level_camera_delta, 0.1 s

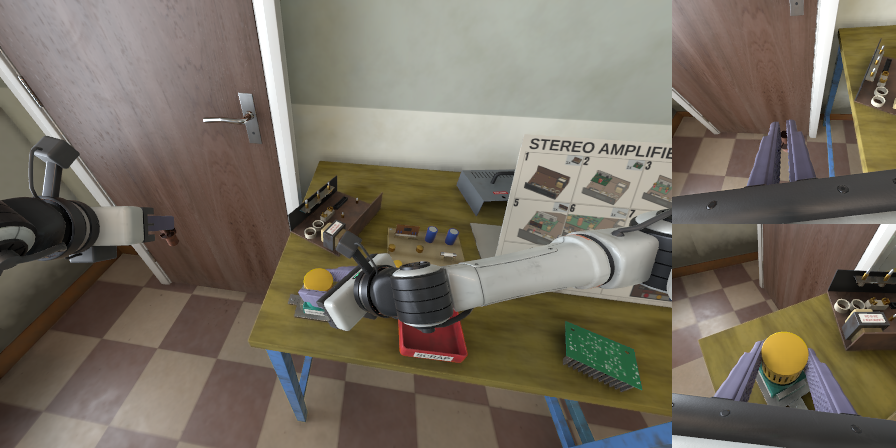R -35 447 302, -52 69 51, 70 0 71, 55. L -317 328 354, -2 66 75, 100 0 3, 9. Base. Head -11 43. Camera 1317, 0 68 73, 100 0 0

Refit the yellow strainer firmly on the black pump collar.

R500503500500500500490 L500500500500500500491 B500500500
